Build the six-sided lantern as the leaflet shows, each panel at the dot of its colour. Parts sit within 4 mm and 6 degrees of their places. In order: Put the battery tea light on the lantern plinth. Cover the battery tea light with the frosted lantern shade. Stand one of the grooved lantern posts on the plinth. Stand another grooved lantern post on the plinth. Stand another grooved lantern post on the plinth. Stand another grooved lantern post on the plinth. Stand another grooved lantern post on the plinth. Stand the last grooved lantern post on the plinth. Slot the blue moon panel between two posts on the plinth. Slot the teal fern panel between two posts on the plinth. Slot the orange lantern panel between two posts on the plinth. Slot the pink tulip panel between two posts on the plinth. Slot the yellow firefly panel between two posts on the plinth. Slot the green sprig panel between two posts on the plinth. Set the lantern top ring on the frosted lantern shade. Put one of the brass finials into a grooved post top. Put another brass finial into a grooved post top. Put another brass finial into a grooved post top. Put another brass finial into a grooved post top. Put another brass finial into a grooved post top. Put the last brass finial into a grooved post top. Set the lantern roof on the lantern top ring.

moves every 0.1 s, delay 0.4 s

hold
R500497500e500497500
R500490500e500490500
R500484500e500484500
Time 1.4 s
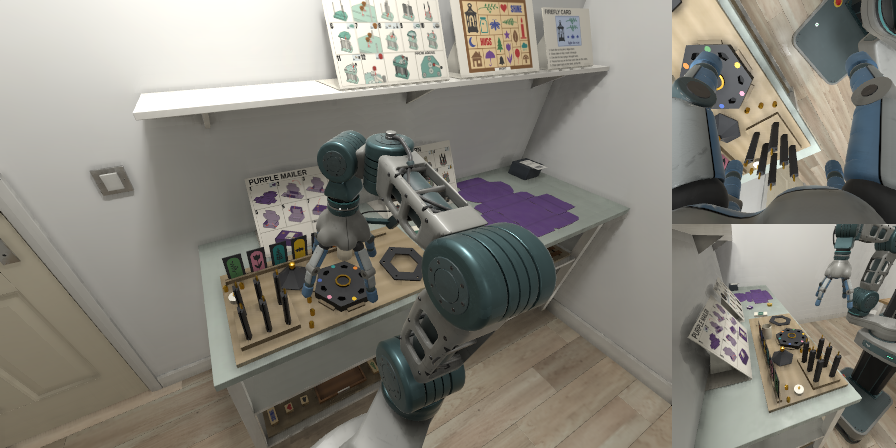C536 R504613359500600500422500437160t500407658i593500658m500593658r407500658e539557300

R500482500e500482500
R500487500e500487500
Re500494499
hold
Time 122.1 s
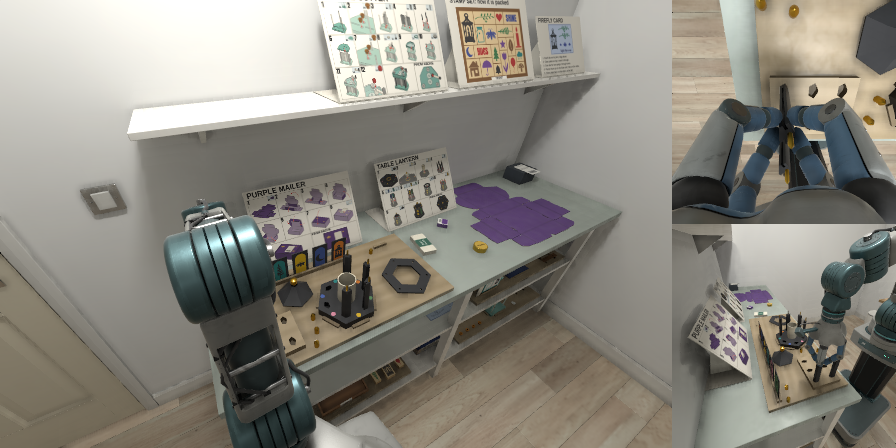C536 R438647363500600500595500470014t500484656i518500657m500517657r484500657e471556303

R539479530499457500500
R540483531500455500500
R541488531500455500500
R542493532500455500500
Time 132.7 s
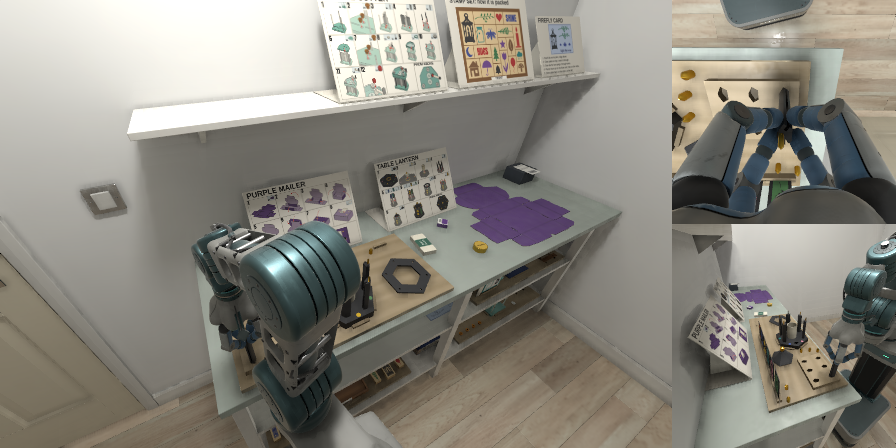C536 R447654346500600500405500531014t500486657i517500657m500519657r484500657e491556299

R507467507499519500500
R512469512500531500500
R516474516500539500500
R519479518500542499500
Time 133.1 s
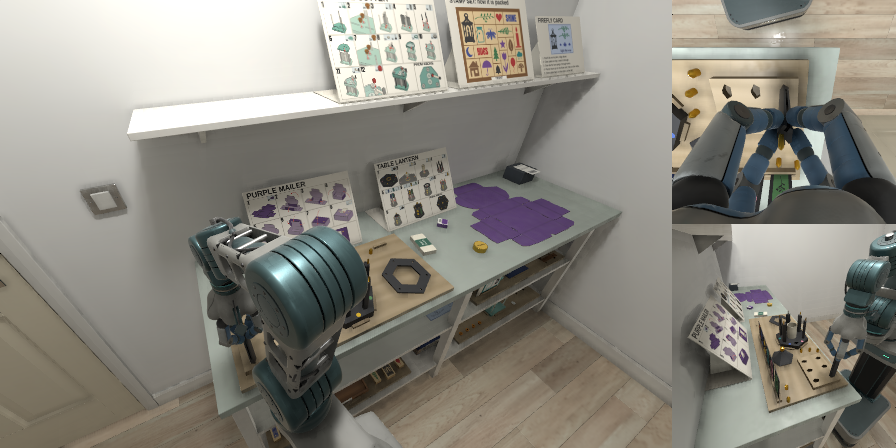C536 R447646346500600500406500533014t500486657i517500657m500519657r484500657e494557296

R522484520500544499500
R523487521500544500500
R524489522500544500500t500515491i475501485m500473484r525501484
R525491522500544500500i475501485r525501484
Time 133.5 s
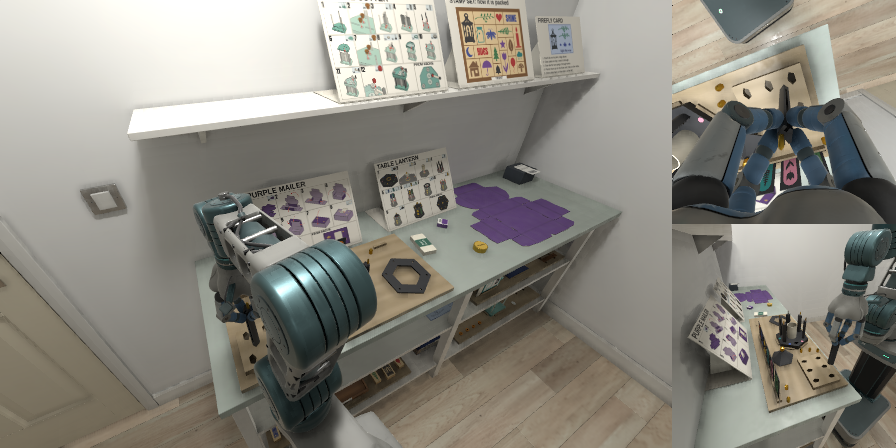C536 R451635351499600500425499566014t500486657i517500657m500519657r484500657e494558293

R525493522500544499500i475501485r525501484
R525494522500544499500i475501485r525501484
R525496522500544500500t500515492i475502485r525502484
R526498522500544500500i475502485r525502484
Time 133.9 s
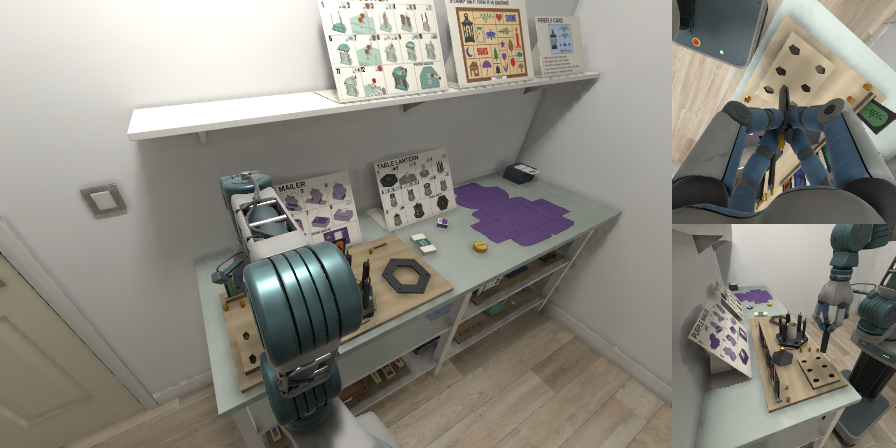C536 R461629359500600500481500598014t500486657i517500657m500519657r484500657e491557294

R526499522501543499500i475502485r525502484
R525501522501543499500i475502485r525502484
R525504521501544500500i475502485r525502484
R525508521500544500500i475502485r525502484
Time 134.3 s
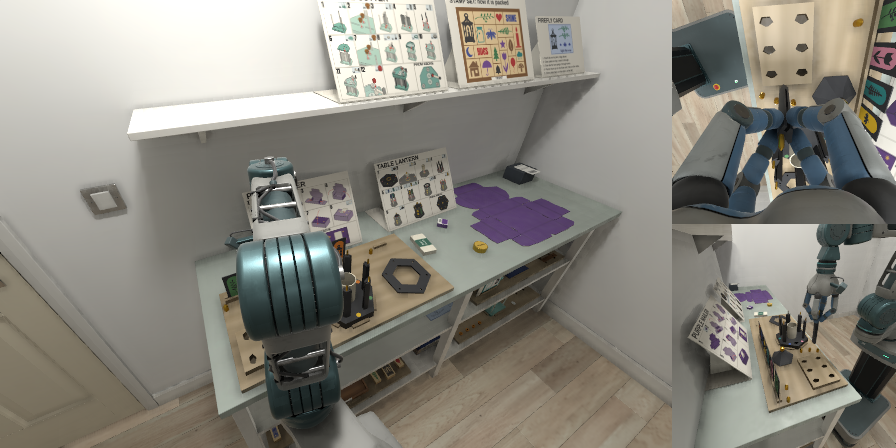C536 R472626368500600499544501590014t500486656i517500657m500519657r484500657e488556299

R523512520500543500500i475502485r525502484
R521517519501542499500i475502485r525502484
R517524515501537499500i475502485r525502484
R513531512500530500500i475502485r525502484
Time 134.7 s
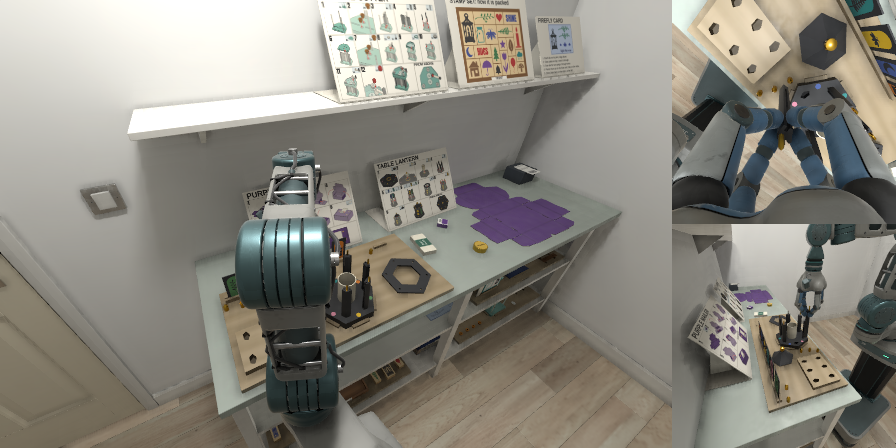C536 R483627378500600500590500545014t500486657i517500657m500519657r484500657e487556306

R508530507500518500500i475502485r525502484
R503524503501507500500t500514492i475503484r525503483
R500514500i475503484r525503483
R499505499i475503484r525503483
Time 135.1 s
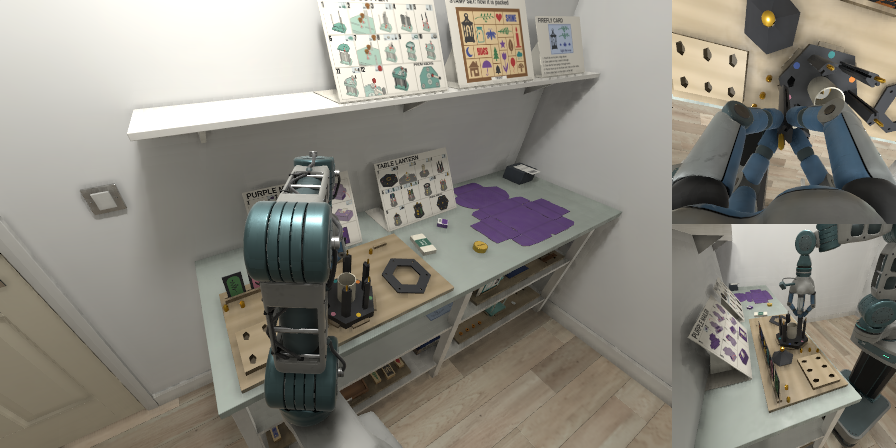C536 R493636386500600500598500480014t500486657i517500657m500519657r484500657e488556317

Ri475503485m501473483r525503484
Ri475503485r525503484
Ri475503485r525503484
R501502500500498499500i475503485r525503484
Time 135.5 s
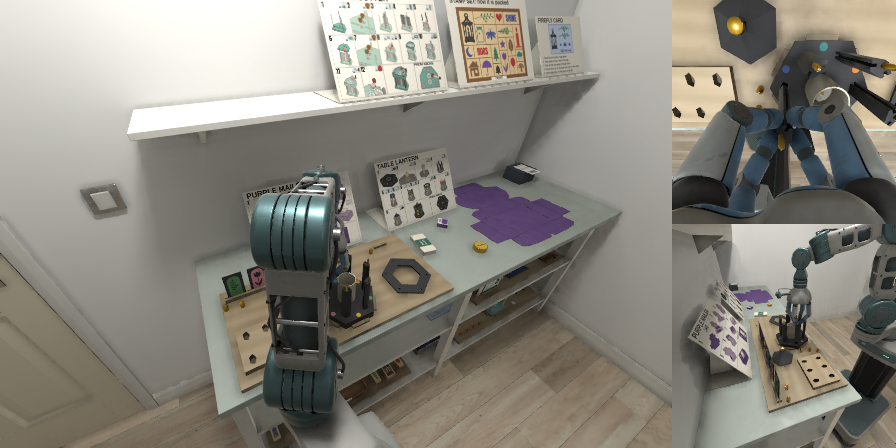C536 R494645387500600500595500469014t500486657i517500657m500519657r484500657e488557319

R501504500500496499500i475503485r525503484
R501505500500495500500i475503485r525503484
R501505501500495500500i475503485r525503484
R501505501i475503485r525503484
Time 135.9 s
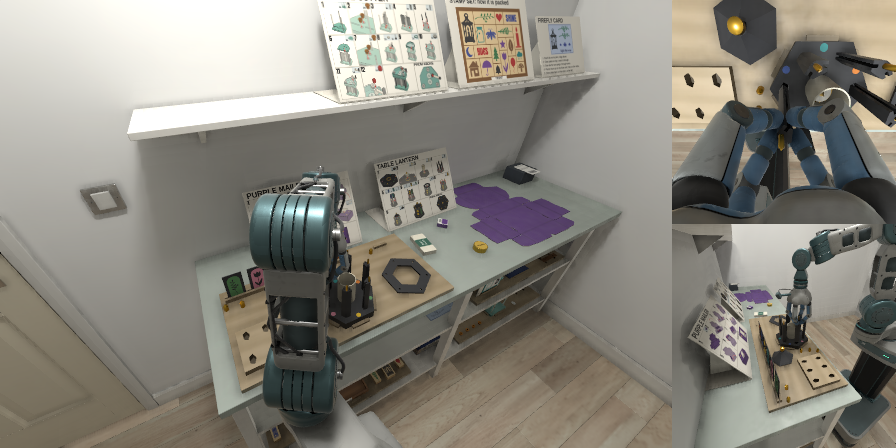C536 R494645387500600500595500470014t500486657i517500657m500519657r484500657e488557319

R500505500i475503485r525503484
R500505500t500514493i475503485r525503484
R500505500i475503485r525503484
R500505500i475503485r525503484
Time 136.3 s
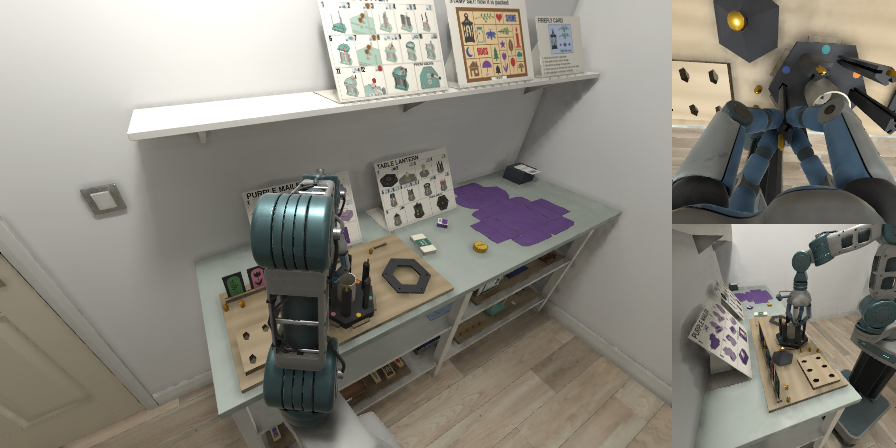C536 R495647387500600500597500476014t500486657i517500657m500519657r484500657e488557320

R500500500i475504485r525503484
Ri475504485r525504484
Ri475504485r525504484
Ri475504485r525504484
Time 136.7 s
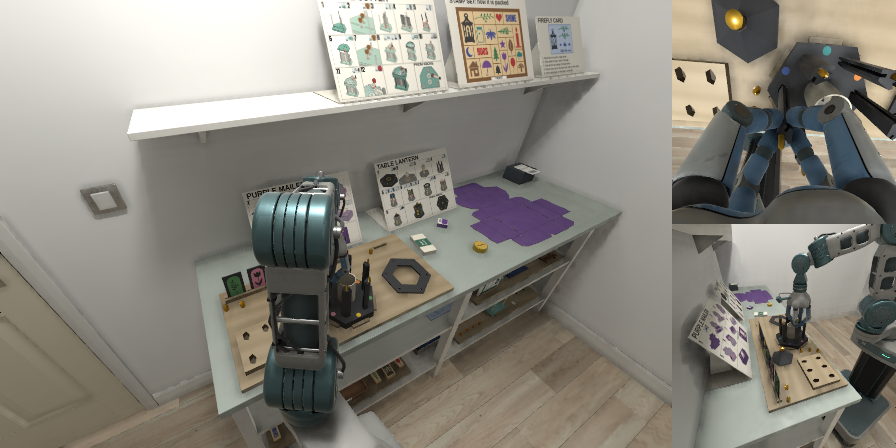C536 R495648388500600500597500476013t500486657i517500657m500519657r484500657e488557321

Ri475504484r525504484
Ri475504484r525504484
R500498500t500513493i475504484r525504484
R500495500i475504484r525504484
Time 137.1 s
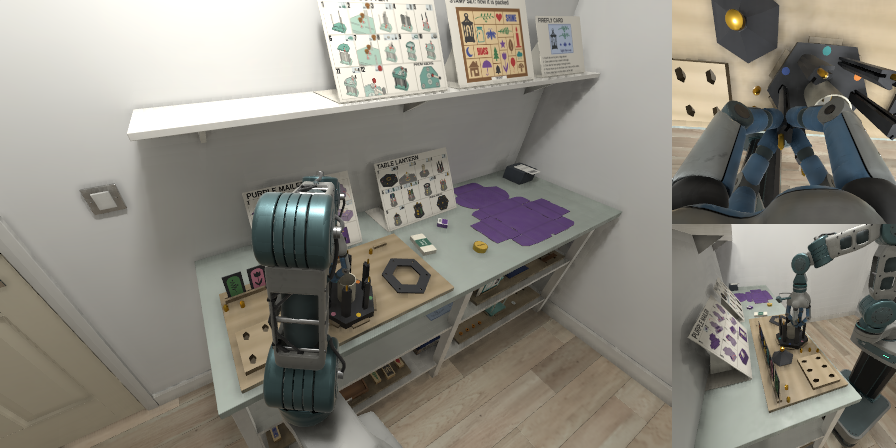C536 R495648388500600500597500476014t500486657i517500657m500519657r484500657e488557321

R500493500i475504484r525504484
Ri475504484r525504484
Ri475504484r525504484
Ri475504484r525504484
Ri475504484r525504484
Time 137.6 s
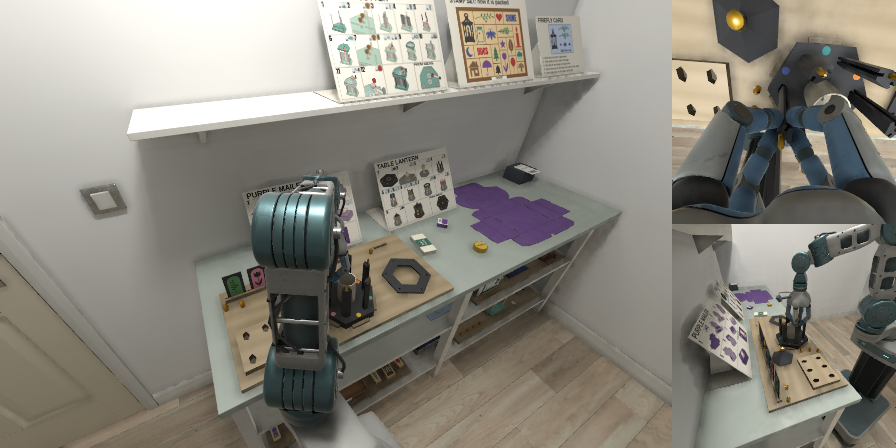C536 R495647388500600500597500476014t500486657i517500657m500519657r484500657e488557320

Ri475504484r525504484
R498502500500499500500i475504484r525504484
R498505500i475504484r525504484
R498506500i475504484r525504484
R500506500i475504484r525504484
R500506500i475504484r525504484
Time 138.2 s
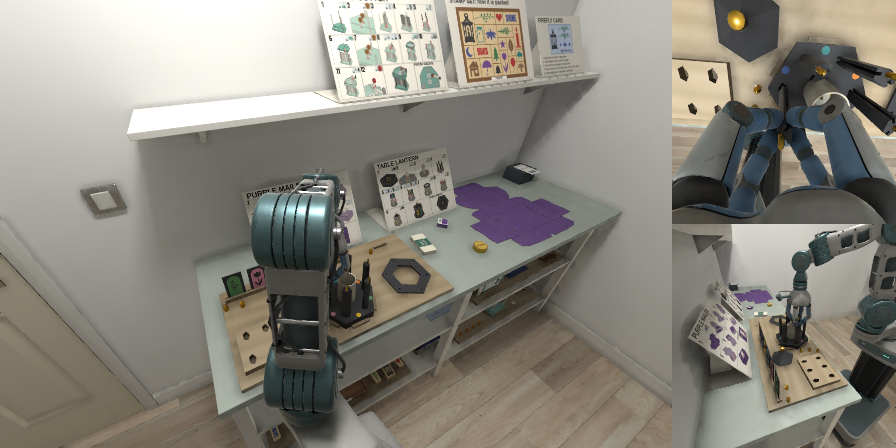C536 R495646388500600500597500476014t500486657i517500657m500519657r484500657e488557320

R500506500i475504484r525504484
R500505500i475504484r525504484
R500505500i475504484r525504484
R500506500i475504484r525504484
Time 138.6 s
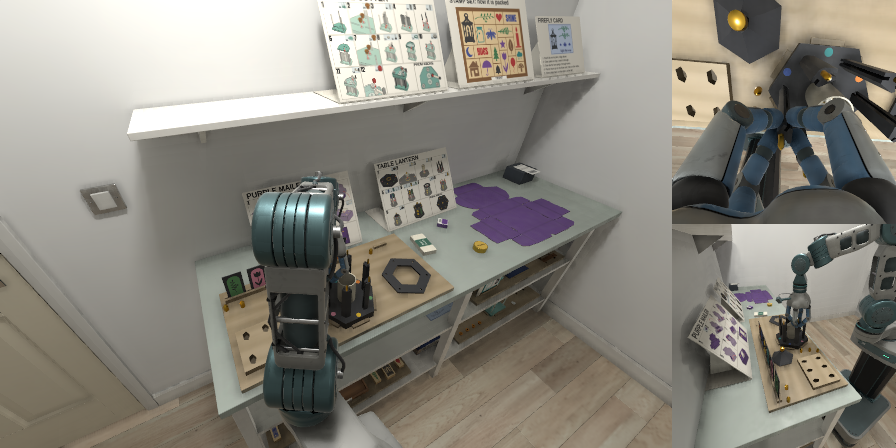C536 R494649388500600500597500477014t500486657i517500657m500519657r484500657e488557321

R500506500i475504484r525504484
R500505500i475504484r525504484
R500504500i475504484r525504484
Ri475504484r525504484
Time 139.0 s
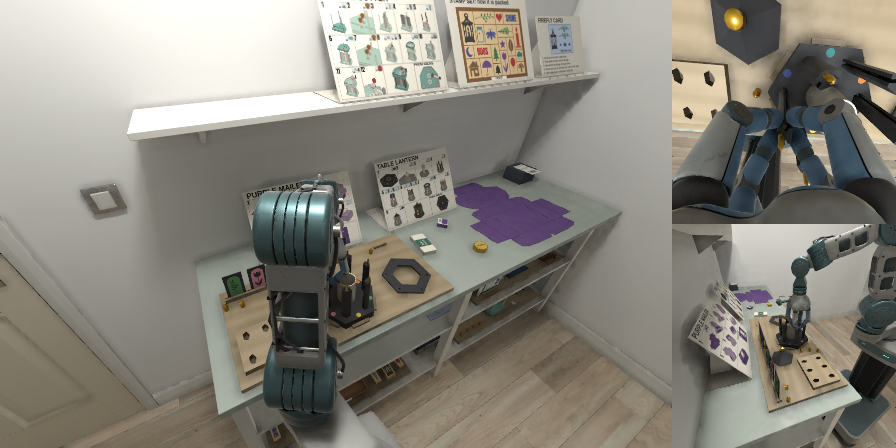C536 R494651388500600500597500477014t500486657i517500657m500519657r484500657e488557322

Ri475504484r525504484
R500501500i475504484r525504484
Ri475504484r525504484
Rt500507497i485503492m500484492r515503492
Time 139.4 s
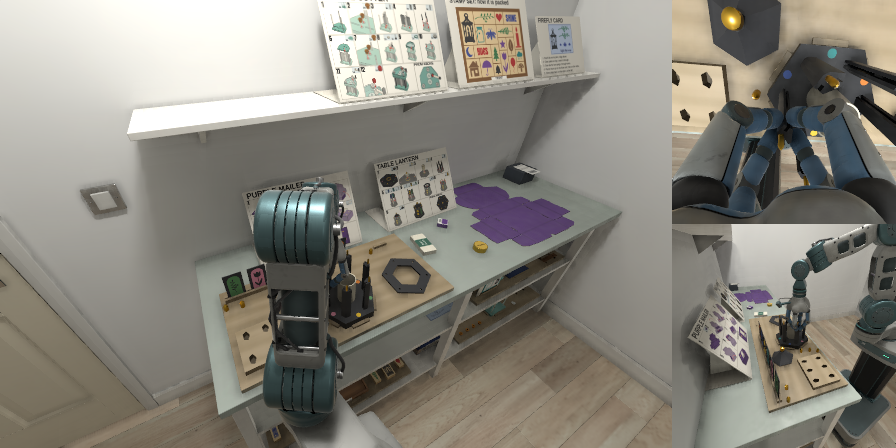C536 R494653388500600500597500477014t500486657i517500657m500519657r484500657e488557323

R500502500t500501499i499500499m500498499r501500499
Rt500498500i502500500m500502500r498500500
R500501500t500496500i504500500m500504500r496500500
R500496500t500492500i505500500m500505500r495500500
R500487500t500492500i506500500m500506500r494500500
R500477501500496500500t500495500i503500500m500502500r497500500
R499469502500490500500m500499500
R498468506500481501500
R497475511499470501500i500500501
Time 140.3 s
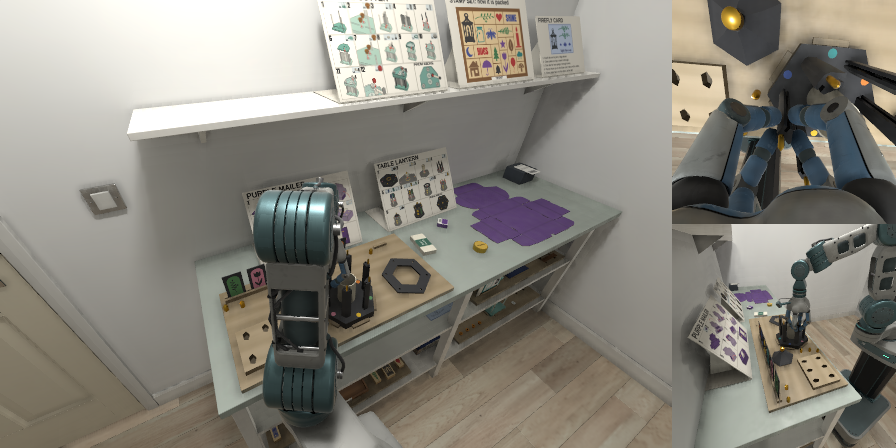C536 R494653388500600500597500477022t500482657i521500657m500523657r480500657e488557322

R495484516499462500500r500500501
R494492521500458500500
R493497523500457500500
R494501525500457500500
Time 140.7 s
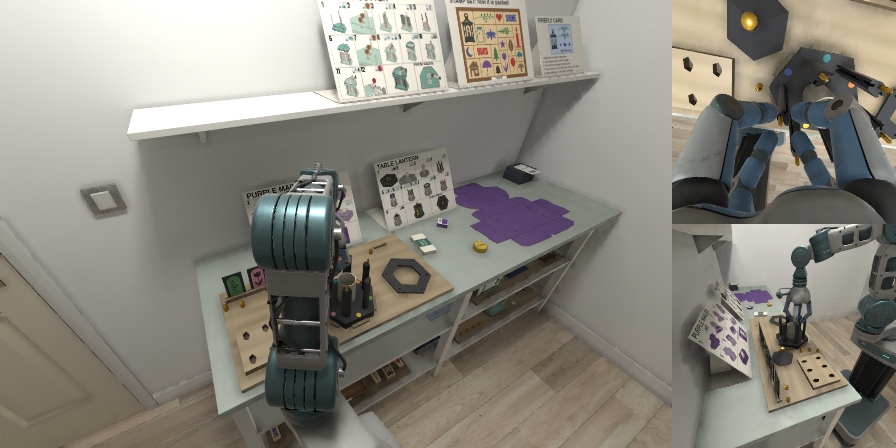C536 R494641389500600501600500492029t500477657i524500657m500525657r477500657e489557319

R495504525500457500500
R496506524500457501500
R496506524500457501500
R496507524501457500500
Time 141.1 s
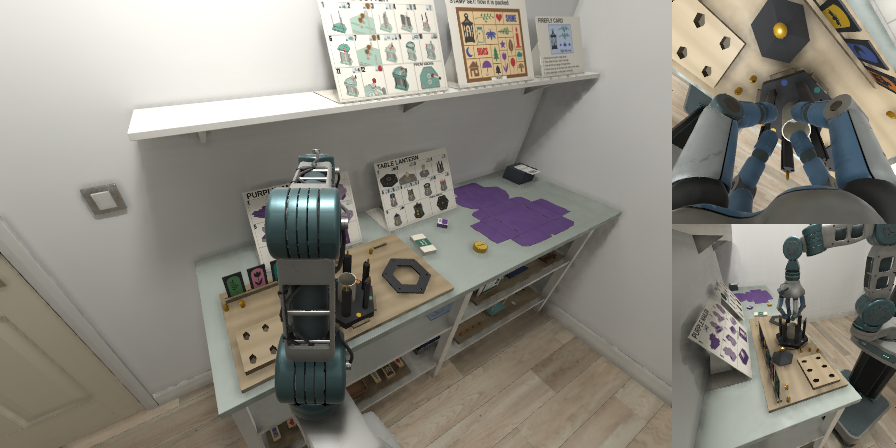C536 R491636397500600500587500549028t500477657i524500658m500524657r476500658e491558326

R497507524501456500500
R497506524501456500500
R498507525500457501500
R498508524500457501500
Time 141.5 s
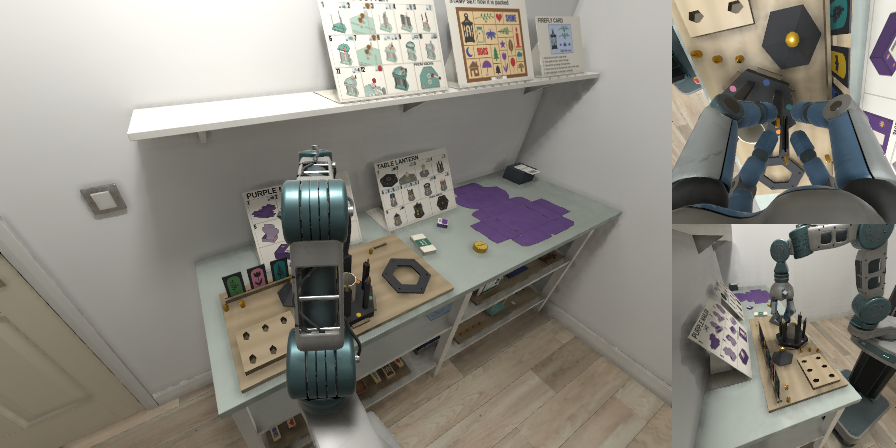C536 R489638407500600499541501591028t500477657i524500658m500524657r477500658e493560337

R498508524500457500500
R498509523501457500500
R498511522501458500500
R499513521501459501500
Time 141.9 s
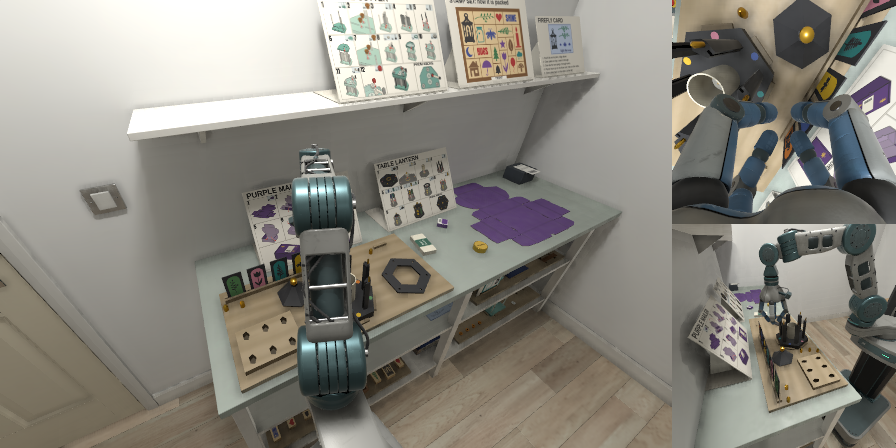C536 R488641418500600500478500598028t500477657i524500658m500524657r477500658e495564347

R499518518500465501500
R500524513500475500500
R499526508501485500500
R500523503
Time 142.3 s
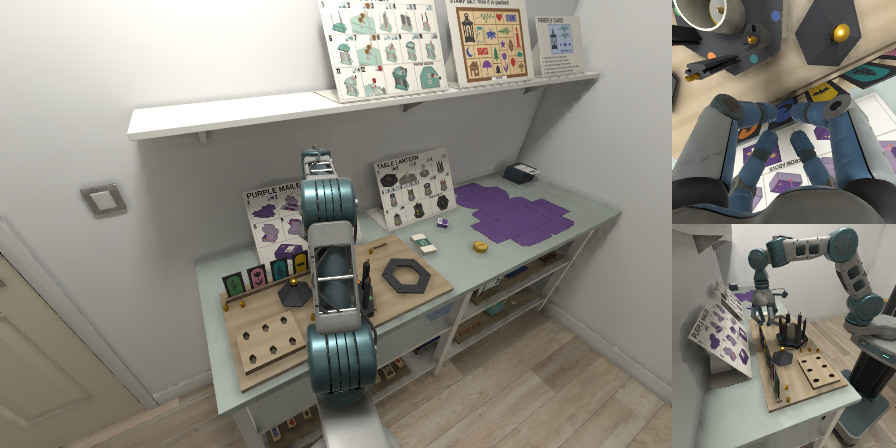C536 R488645428500600500424501566028t500477657i524500658m500524657r477500658e497570357

R500516500
R500508500
hold
hold
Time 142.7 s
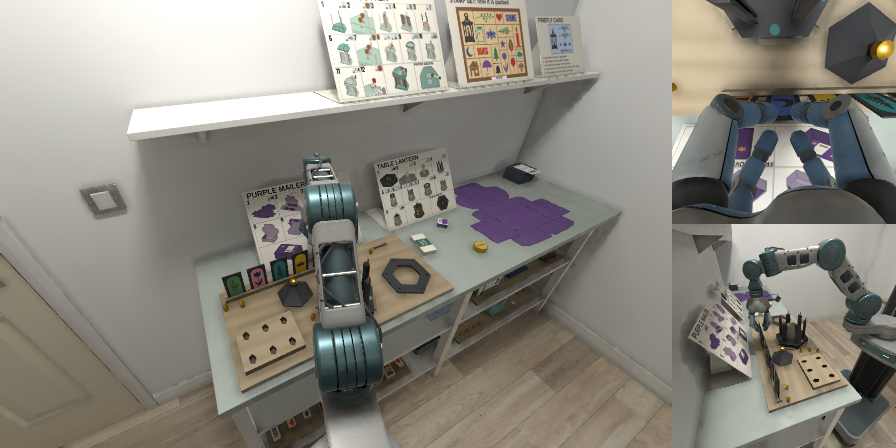C536 R487655433500600499405500531028t500477657i524500658m500524657r477500658e498576364

hold
Rt500504501i494500500m500496501r506500500
hold
Rt500504500m500496500r506500499
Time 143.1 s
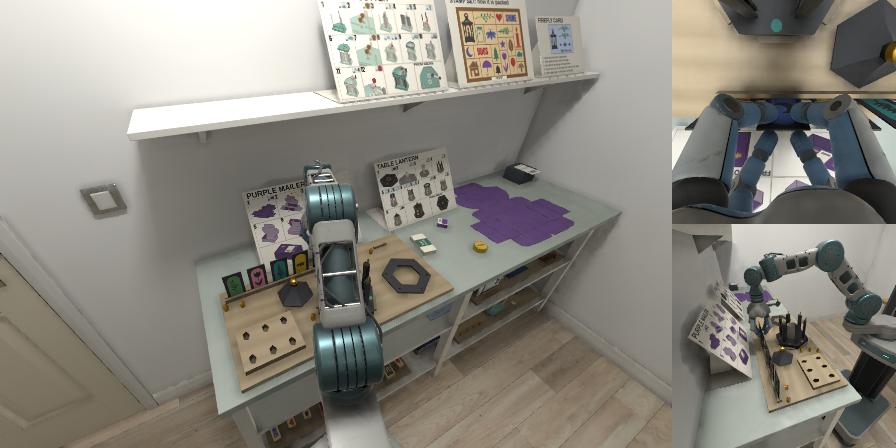C536 R487659434500600500405500531028t500477657i524500658m500524657r477500658e498577364

Rt500506500i494500500m500494500r506500500
Rt500506500i494500500m500494500r506500500
Rt500505500i494500500r505500500
Rt500506500i494500500m500494500r506500500
Rt500506500i494500500m500494500r501500500
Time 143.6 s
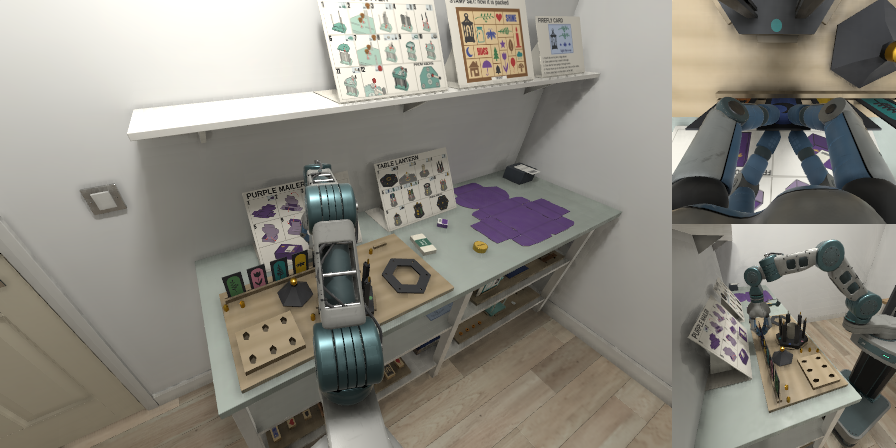C536 R487659434500600500405500531021t500480658i519500658m500520658r482500658e498577364

Rt500500499i499500499m500494499
Rt500504497i493500496m500494496r508500496
Rt500507495i487500492m500489493r514500492
Rt500511494i483500490m500485491r518500490
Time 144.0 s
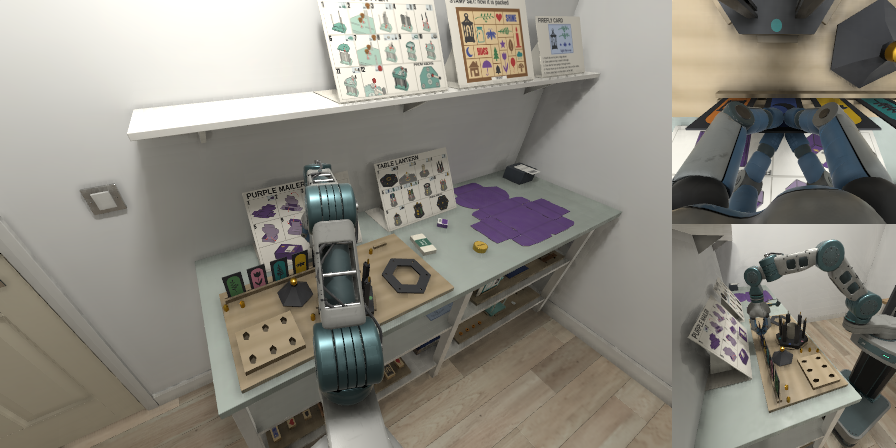C536 R487659434500600500405500531008t500487658i513500659m500514658r487500659e498577364

R500496500
R500488500
R501480498
R503474493
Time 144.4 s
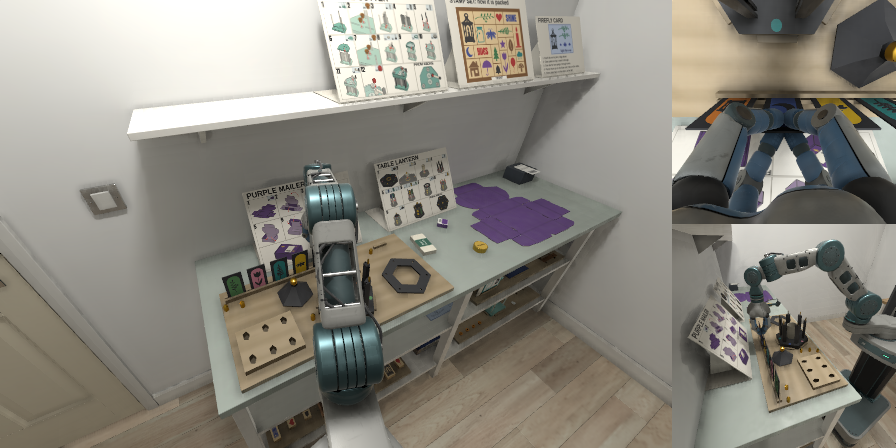C536 R487659434500600500405500531006t500488657i512500658m500513658r488500658e498577364

R506471486500505500500
R510470479500516500500
R512471475499527500500
R513473475499535500500
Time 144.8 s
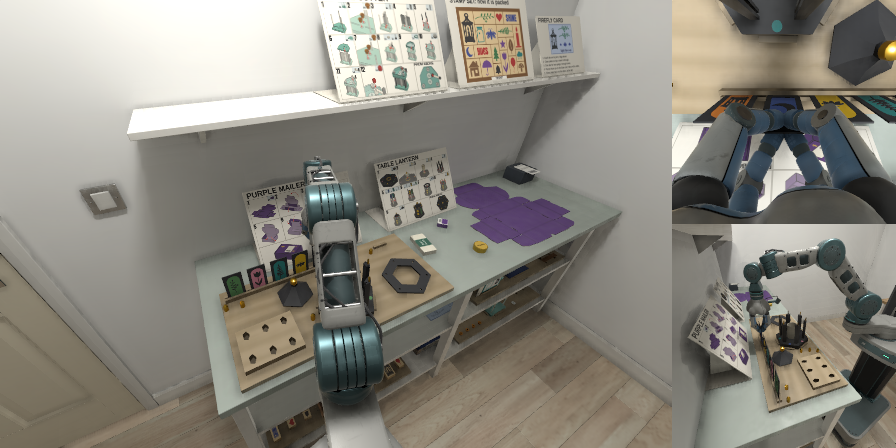C536 R487655434500600500405500531005t500488657i511500657m500512657r489500657e498576363

R512474477499540500500
R510473480499542500500
R508471481499543500500
R507471482499542500500
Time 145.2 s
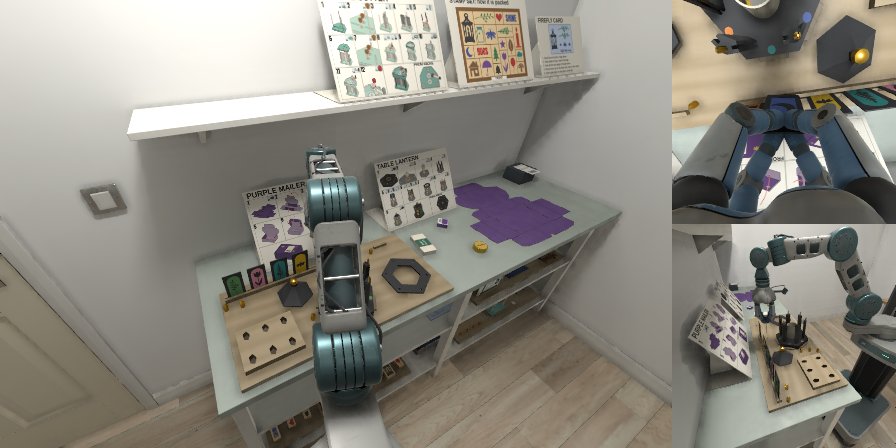C536 R492641424500600501417499556005t500488657i511500657m500512657r489500657e500566351

R506470482499542499500
R503470482499542499500
R500471481500542500500
R498472479500543500500
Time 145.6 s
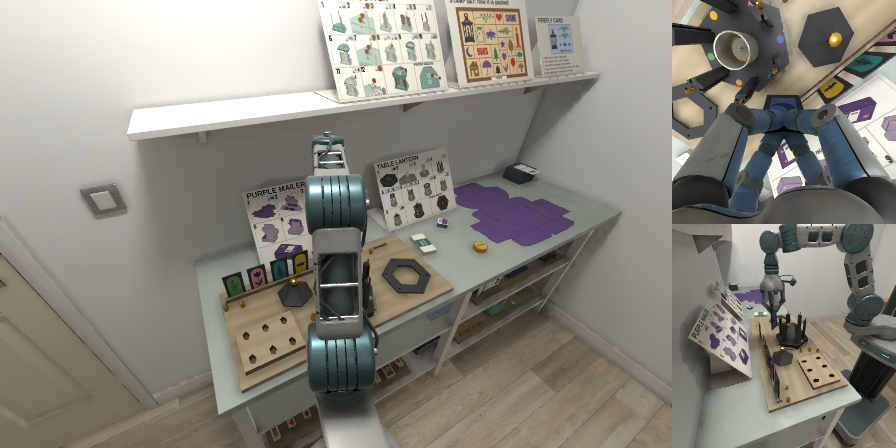C536 R495631417500600501458499591004t500488657i511500657m500512657r489500657e500562344

R496478477499540500500
R494488477499535500500
R494500479499528499500
R494511482500521499500
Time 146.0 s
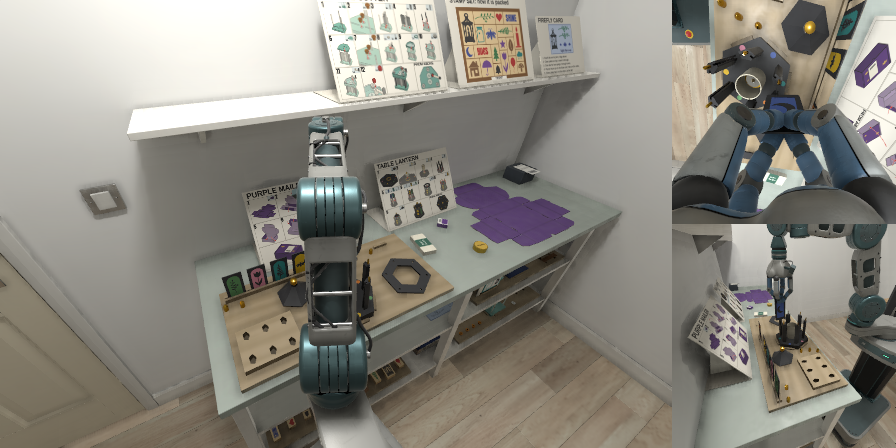C536 R497618409500600500518499598004t500488657i511500657m500512657r489500657e498560337

R496519488500514499500
R498521494
R499516498
R500507500
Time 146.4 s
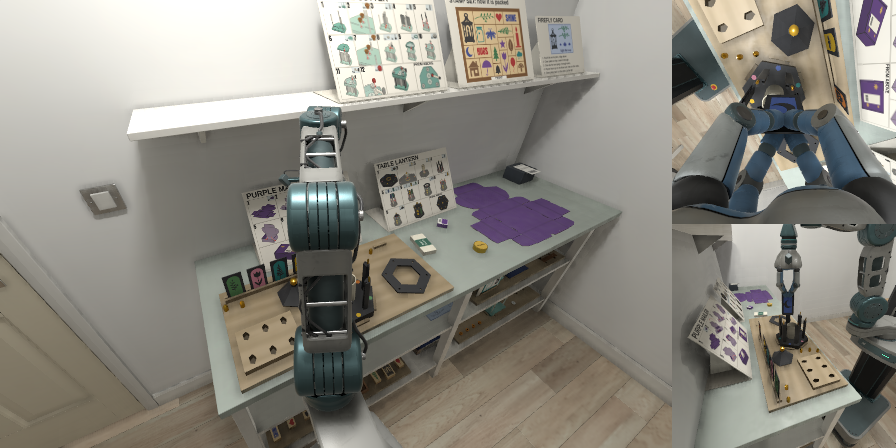C536 R495612399500600500565500576004t500488657i511500657m500512657r489500657e496557328

R500501500500500501500
R500500500
hold
hold
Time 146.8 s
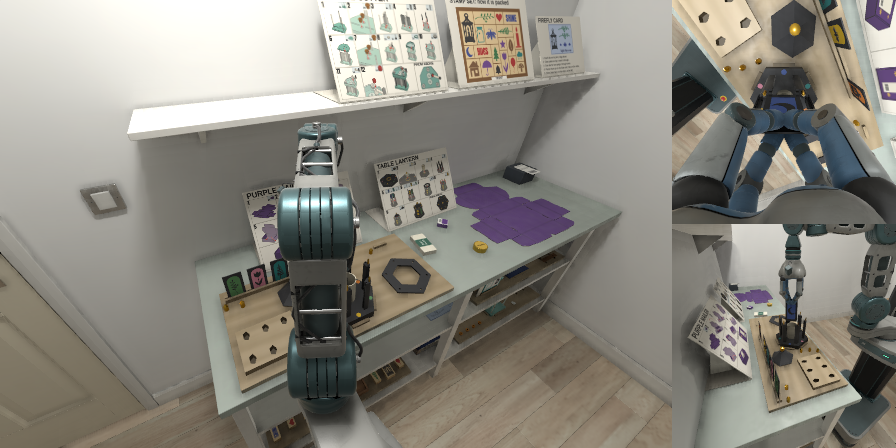C536 R493619396501600500574499567004t500488657i511500657m500512657r489500657e494557324

R501503500
R502507501
R502508501500499500500
R501507501
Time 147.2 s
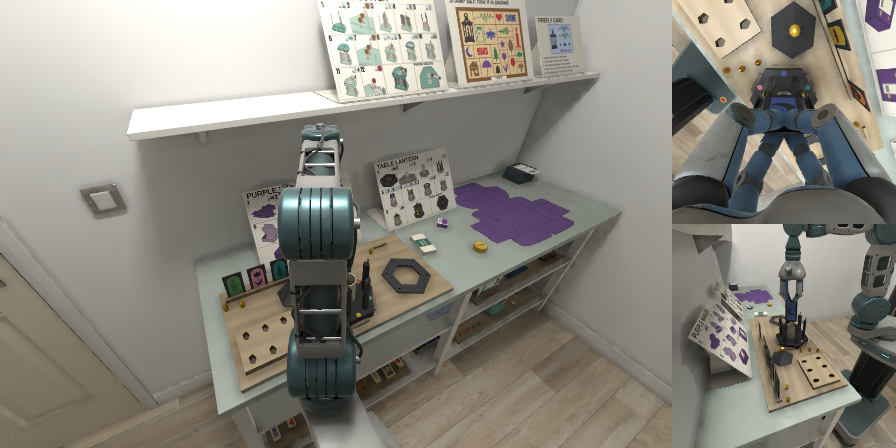C536 R493620396500600500574500567004t500488657i511500657m500512657r489500657e494557324

hold
hold
R500500500
Rt500509496i484499491m500485491r516499491
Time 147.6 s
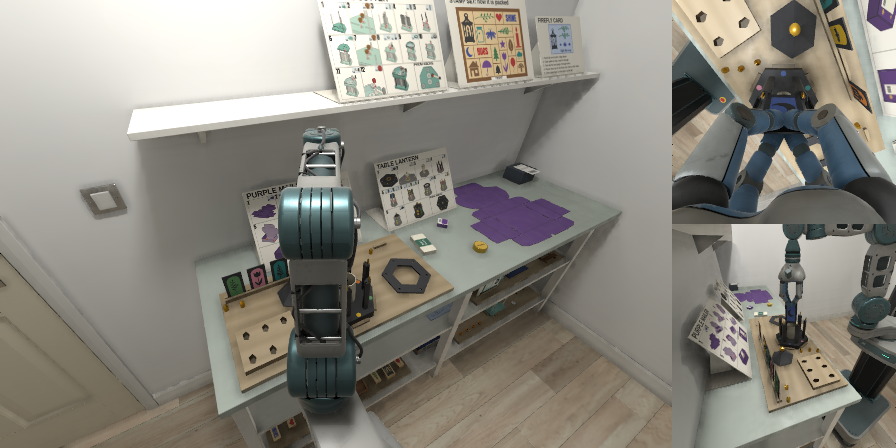C536 R494622396500600500574500568004t500488657i511500657m500512657r489500657e495557324

Ri484499491r516499491
R500502500i484499491r516499491
R500504500i484499492m500486492r516499491
R500504500i484499491r516499491
R500504500i484499491r516499491
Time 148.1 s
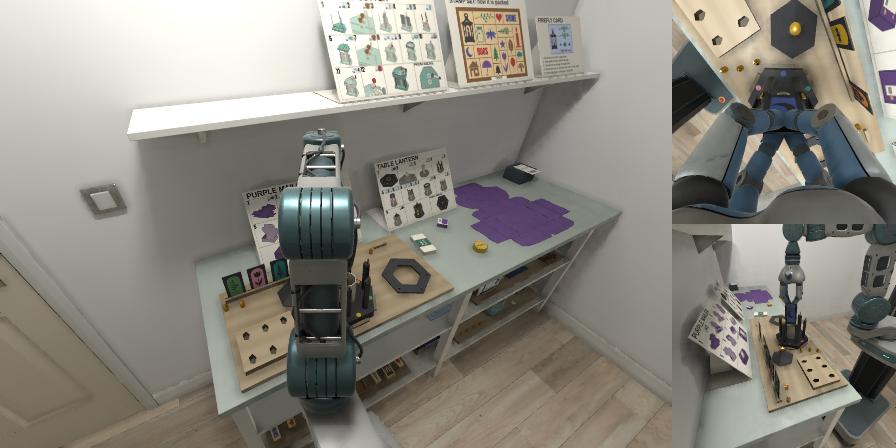C536 R494623396500600500573500568004t500488657i511500657m500512657r489500657e495557324

R500504499i484499491r516499491
R500504499i484498491r516498491
Ri484498491r516498491
R500501500i484498491r516498491
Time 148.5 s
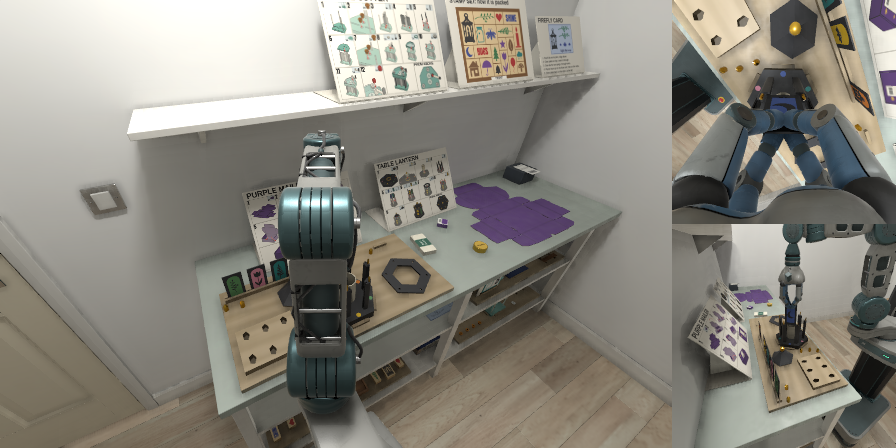C536 R494625396500600500573500568004t500488657i511500658m500512657r488500657e495557324

Ri484498491r516498491
Ri484498491r516498491
R500501500i484498491r516498491
R499509500i484498491r516498491
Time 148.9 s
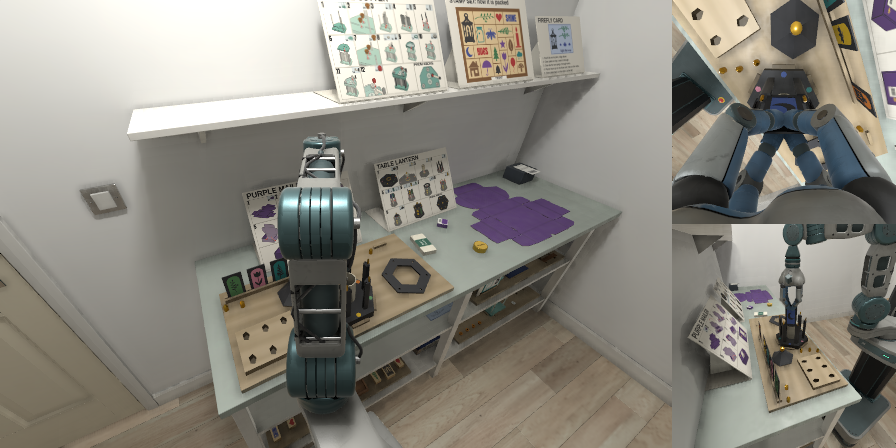C536 R494626396500600500573500568004t500488657i511500658m500512657r488500657e494557324

R499519500i484498491r516498491
R499527500i484498491r516498491
R500531500i484498491r516498491
R500533500i484498491r516498491
R500532499i484498491r516498491
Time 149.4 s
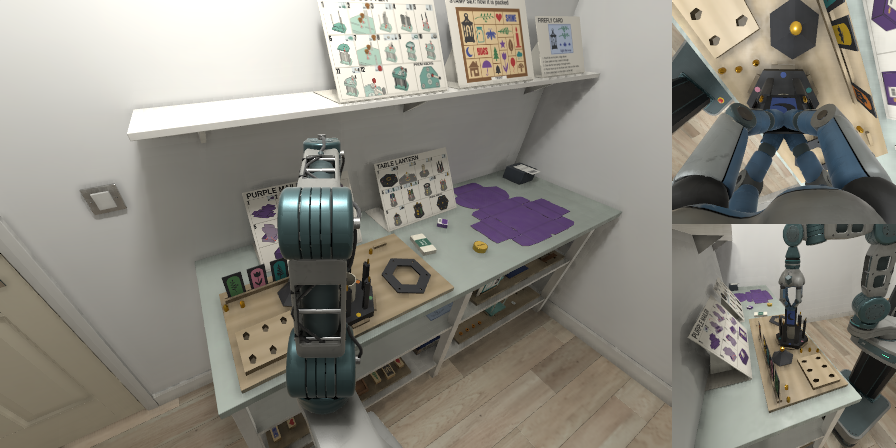C536 R494629396500600500573500568004t500488657i511500658m500512657r488500657e494557325

R500529499i484498491r516498491
R500525500i484498491r516498491
R500519500i484498491r516498491
R500513500i484498491r516498491
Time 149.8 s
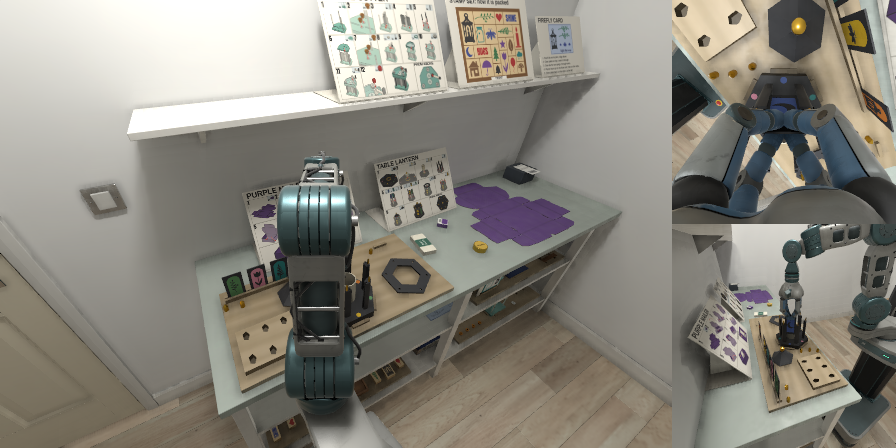C536 R494642396500600500573500568004t500488657i511500658m500512657r488500657e494557327

R500506500i484498491r516498491
Ri484498491r516498491
Ri484498491r516498491
Ri484498491r516498491
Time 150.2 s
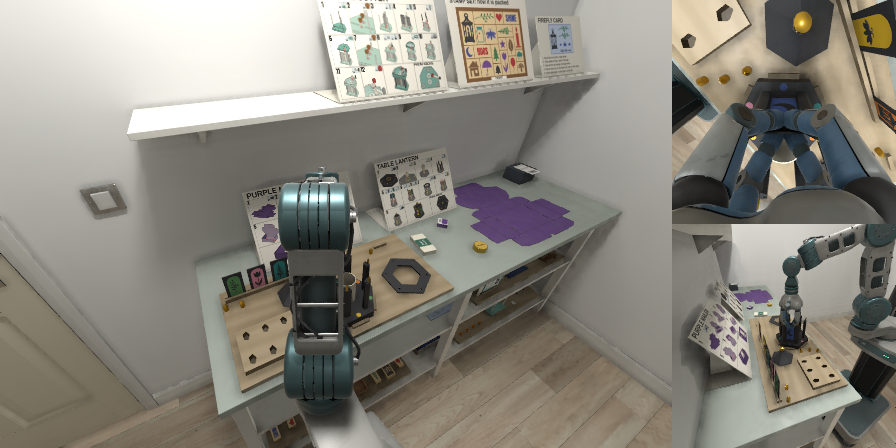C536 R494651396500600500573500568004t500488657i511500658m500512657r488500657e494558330

Rt500507496i488498493m500489494r512498493
Rt500502499i496499498m500496498r504499498
R500501500t500499500i501500500m500501500r499500500
Rt500497500i503500500m500503500r497500500
R500499500t500495500i505500500m500505500r495500500
R500491500t500490500i511500500m500510500r490500500
R500482500t500490500i511500500m500510500r490500500
R496476502500503500500t500495500i506500500m500505500r494500500
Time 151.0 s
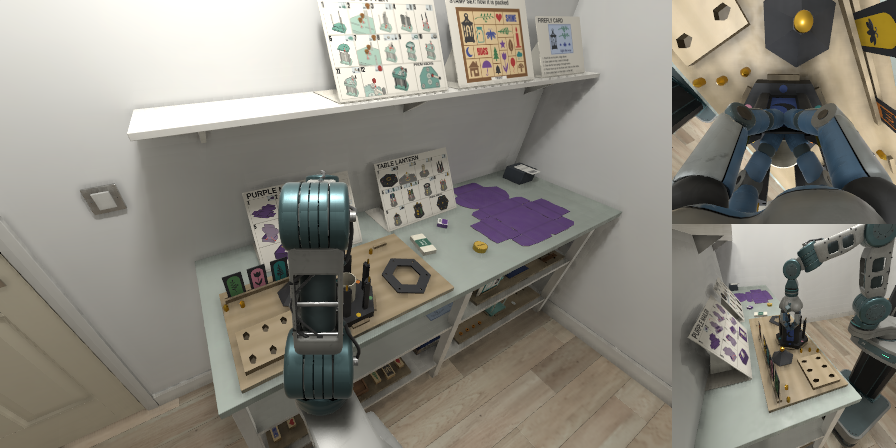C536 R494653396500600500573500568008t500487657i513500658m500514657r487500658e494558330

R489475505500507500500r498500500
R477480510500515500500r501500500
R467487515499524500500t500501500i499500500
R459495521499531500500
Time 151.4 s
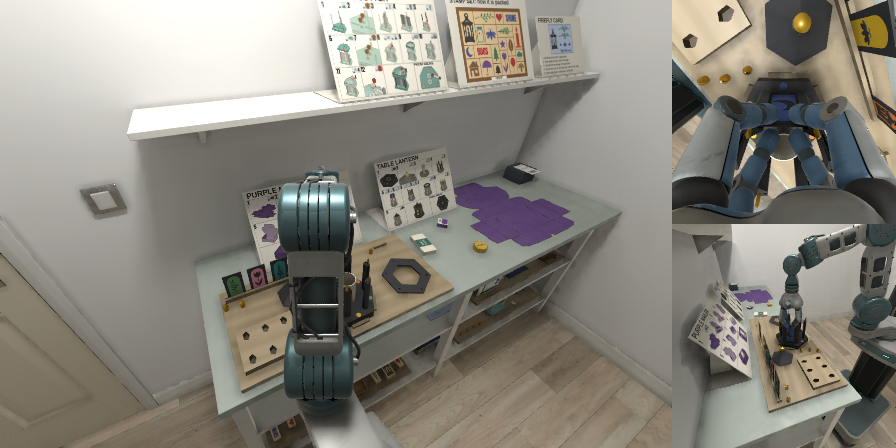C536 R494648396500600500574500568026t500477657i522500658m500522657r478500658e494558329

R455502525500534500500
R454508525501535500500
R456512524501535500500
R459518522501534500500
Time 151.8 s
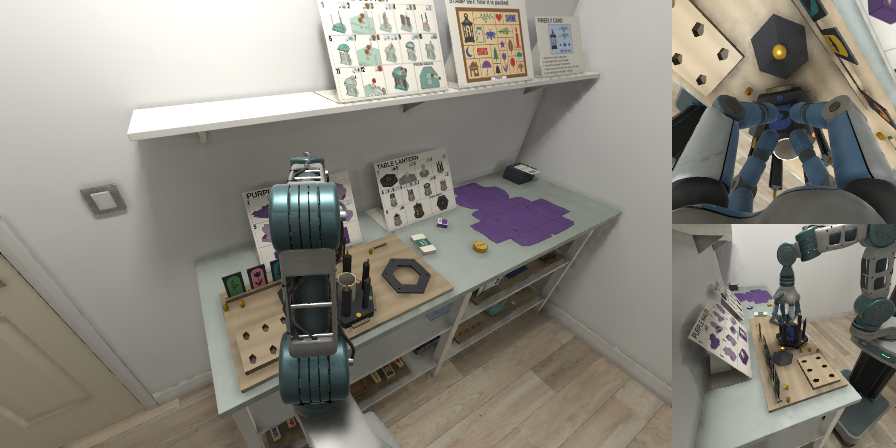C536 R481640403500600499592500540025t500478657i522500658m500522657r478500658e488560333

R463523519501531500500
R474527513501521500500
R486527508501511500500
R496524504
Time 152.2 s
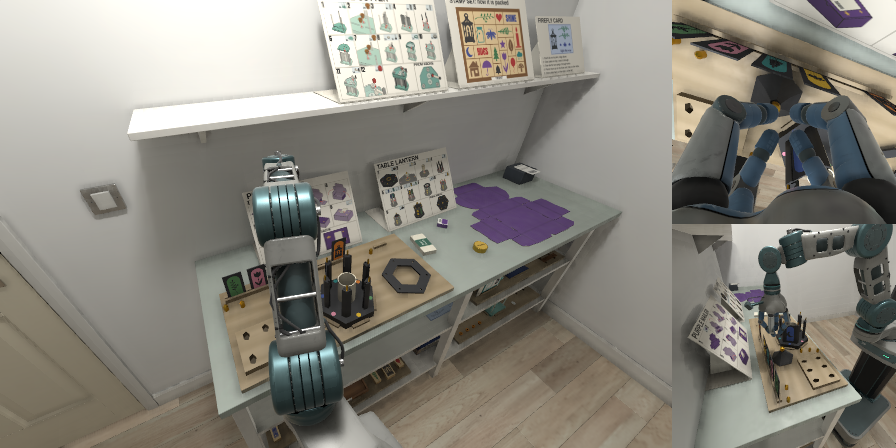C536 R462645413500600499599500490025t500478657i522500658m500522657r478500658e478567344

R499519501501501501500
R500511500
hold
hold
